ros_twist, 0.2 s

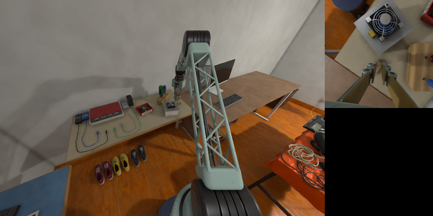R 880 -438 86, -1 1 -100, 88 47 -1, 18. Camera 56 171 795, 68 -35 -64, -46 -89 0

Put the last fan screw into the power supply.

twist: {linear: {x: 0.005, y: -0.003, z: -0.035}, angular: {x: 0.00, y: 0.00, z: 0.00}}
gripper: {position: 0.018}
